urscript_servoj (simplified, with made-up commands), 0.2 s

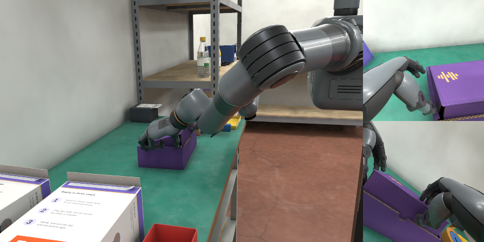R joints 54 49 -89 121 -15 -80 104, 532 -20 871, 51 3 -86, 86 6 51, 35, tips 17 22 123, 26 72 124, 6 73 124, -13 41 62. L joints 61 78 -94 121 9 -36 133, 568 149 850, 17 -49 -86, -96 -29 -3, 80, tips 17 1 124, 28 -95 125, 6 -95 124, -13 -40 67. Torso joints 603. Base. Camera 209 1071 1199, 29 -92 -27, -96 -29 -3
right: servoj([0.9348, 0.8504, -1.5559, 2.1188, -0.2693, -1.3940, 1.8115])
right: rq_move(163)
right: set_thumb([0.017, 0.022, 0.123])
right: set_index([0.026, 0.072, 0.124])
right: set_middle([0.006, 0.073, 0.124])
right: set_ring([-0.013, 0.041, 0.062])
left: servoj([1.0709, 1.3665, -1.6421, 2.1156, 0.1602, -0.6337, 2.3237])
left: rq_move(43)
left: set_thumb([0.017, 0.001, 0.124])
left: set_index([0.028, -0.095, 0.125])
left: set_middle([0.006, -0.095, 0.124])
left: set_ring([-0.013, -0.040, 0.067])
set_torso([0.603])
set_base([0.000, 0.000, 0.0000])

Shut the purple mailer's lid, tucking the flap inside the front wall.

right: servoj([0.9501, 0.8604, -1.5016, 2.1536, -0.0659, -1.3820, 1.7328])
right: rq_move(182)
right: set_thumb([0.017, 0.025, 0.123])
right: set_index([0.026, 0.070, 0.124])
right: set_middle([0.006, 0.068, 0.123])
right: set_ring([-0.013, 0.042, 0.061])
left: servoj([1.0668, 1.3860, -1.6328, 2.1357, 0.1484, -0.6505, 2.3276])
left: rq_move(55)
left: set_thumb([0.017, -0.003, 0.124])
set_base([0.000, 0.000, -0.0011])
